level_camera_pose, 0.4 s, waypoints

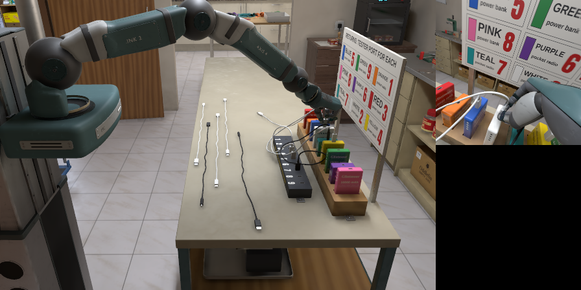R 358 485 1126, 10 91 41, 99 -8 -7, 0, tips 17 36 124, 16 57 126, 7 45 63. Base. Camera 639, -1 45 89, 100 1 0
R590621532510591541599492493000t500500500i500500500m500500500 B500500500

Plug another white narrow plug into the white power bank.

R590622532510591541599492493000t503531487i507468484m500499500
